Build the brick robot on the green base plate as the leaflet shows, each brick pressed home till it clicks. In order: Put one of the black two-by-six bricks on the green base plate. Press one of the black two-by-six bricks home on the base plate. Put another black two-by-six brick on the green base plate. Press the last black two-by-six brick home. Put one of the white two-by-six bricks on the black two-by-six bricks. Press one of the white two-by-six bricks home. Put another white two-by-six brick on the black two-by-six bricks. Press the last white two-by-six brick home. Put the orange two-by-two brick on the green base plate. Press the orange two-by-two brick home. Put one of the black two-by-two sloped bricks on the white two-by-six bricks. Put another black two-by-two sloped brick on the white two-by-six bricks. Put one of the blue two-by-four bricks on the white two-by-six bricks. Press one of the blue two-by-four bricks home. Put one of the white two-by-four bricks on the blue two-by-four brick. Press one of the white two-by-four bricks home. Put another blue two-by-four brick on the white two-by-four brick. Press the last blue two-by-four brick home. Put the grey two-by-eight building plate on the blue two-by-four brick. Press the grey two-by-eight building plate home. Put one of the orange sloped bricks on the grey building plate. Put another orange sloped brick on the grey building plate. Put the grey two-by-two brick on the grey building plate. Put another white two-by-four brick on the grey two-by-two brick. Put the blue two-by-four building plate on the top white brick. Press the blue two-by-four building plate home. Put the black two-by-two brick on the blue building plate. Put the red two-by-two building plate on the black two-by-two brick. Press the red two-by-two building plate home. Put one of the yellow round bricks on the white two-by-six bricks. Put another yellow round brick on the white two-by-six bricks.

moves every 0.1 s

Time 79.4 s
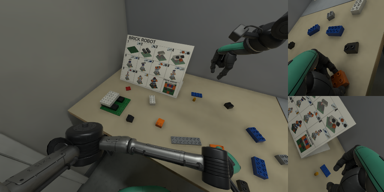C545 R574560342501600500487500599015t515525625i515568625m506544575r490540567l478539560e625532251 L564616270500600500407500462015t515474624i515432625m506457573r490459566l478460559e458579280 E498540

Lt503477492i504522492l501500497
Lt502478493m500500497r500500497
Lt502477493i503522493m500500497r500500497l501499498
Lm500500497l500500498
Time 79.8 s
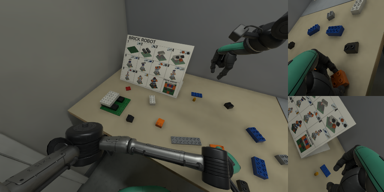C545 R574560342501600500487500599015t515525625i515568625m506544575r490540567l478539560e625532251 L564617270500600500407500462014t515473624i515433625m506456569r490460562l479460556e458579280 E498540

L498493501m500500497r500500497l500500498
L496481505m500500497r500500497l500500498
L490476514501497500500
L481480525500493500500m500500497r500499497l500499498
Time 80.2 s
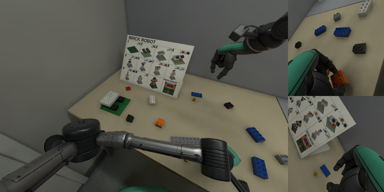C545 R574560342501600500487500599015t515525625i515568625m506544575r490540567l478539560e625532251 L561609274500600501409501459013t515473624i515432625m506456566r490460559l479460554e457577282 E498540

L472486533500491500500
L467490538500491501500
L464493539500491501500m500499498r499499499l500499498
L463495539500491500500
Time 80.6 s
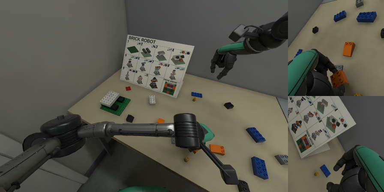C545 R574560341501600500487500599015t515525625i515568625m506544575r490540567l478539560e625532251 L546605290500600500415500447014t515473624i515432625m506456563r490458557l478459551e444575284 E498540

L462497539500490500500
L461498537500490501500r500499499e465493500
L460498536500490501500
L460498536500491500500
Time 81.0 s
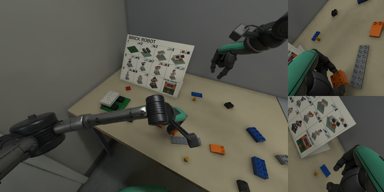C545 R574560341501600500487500599015t515525625i515568625m506544575r490540567l478539560e625532251 L528603307500600500424500435014t515473624i515432625m506455563r490457556l478458551e428573283 E498540

L460500536500491500500
L459500535500490501500
L458500534500490501500
L457501534500490500500
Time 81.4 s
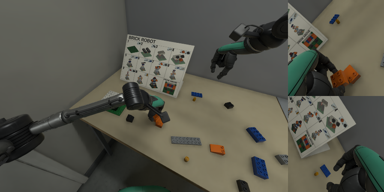C545 R574560341501600500487500599015t515525625i515568625m506544575r490540567l478539560e625532251 L510604322500600500435500424014t515473624i515432625m506455563r490457556l478458551e415570279 E498540

L457501533500490500500e474490490
L457501532500491501500
L456501531500491501500
L455503530500490500500
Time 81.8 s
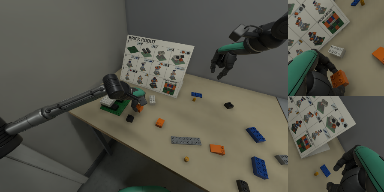C545 R574560341501600500487500599015t515525625i515568625m506544575r490540567l478539560e625532251 L490604336500600500446499416014t515473624i515432625m506455563r490457556l478458551e404567275 E498540

L457504527501490500500
L459505525501491500500
L463507521500492500500
L470512516500494501500
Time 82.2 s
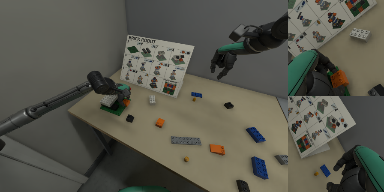C545 R574560341501600500487500599015t515525625i515568625m506544575r490540567l478539560e625532251 L473607346500600500457500409014t515473624i515432625m506455563r490457556l478458551e397565270 E498540

L480511510500496501500
L491505504
hold
L500499500501500500500
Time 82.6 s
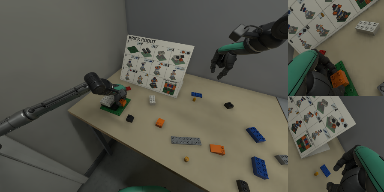C545 R574560341501600500487500599015t515525625i515568625m506544575r490540567l478539560e625532251 L470609348499600500460500408014t515473624i515432625m506455563r490457556l478458551e396565268 E498540

hold
hold
L500504500499500499500
L499509500499499498500
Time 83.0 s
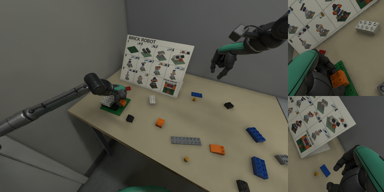C545 R574560341501600500487500599015t515525625i515568625m506544575r490540567l478539560e625532251 L469611348501600500460500408014t515473624i515432625m506455563r490457556l478458551e396566268 E498540

L499509500
L500506500
L500504500
L500503500
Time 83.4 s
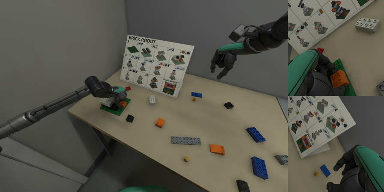C545 R574560341501600500487500599015t515525625i515568625m506544575r490540567l478539560e625532251 L469613348501600500461500408014t515473624i515432625m506455563r490457556l478458551e396567267 E498540

L500502500
hold
hold
L500502500t503476492i504524492
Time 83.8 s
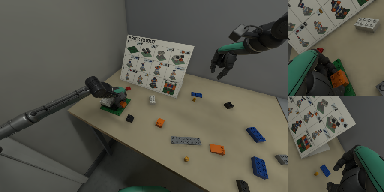C545 R574560342501600500487500599015t515525625i515568625m506544575r490540567l478539560e625532251 L469614348501600500460500408014t515473624i515433625m506455563r490457556l478458551e396567268 E498540

L500504500t503475492
L500506500
L500508500e499499501
L500510500t503475491
